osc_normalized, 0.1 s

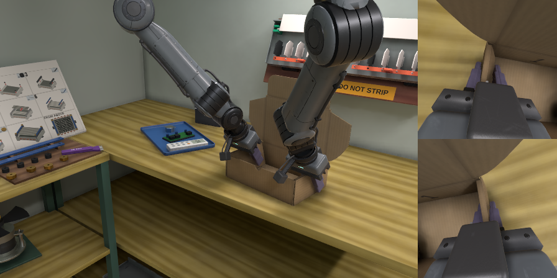R 307 -72 24, 52 13 -84, 23 -97 -1, 13. L 261 145 30, 58 14 -81, 24 -97 1, 29. Base. Camera -419 -751 512, 47 81 -35, 87 -50 0

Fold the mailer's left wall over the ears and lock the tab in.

[0.000, 0.000, 0.000, 0.000, 0.000, 0.000, 0.82, 0.000, 0.000, 0.000, 0.002, 0.005, -0.001, 0.52, 0.000, 0.000, 0.000]
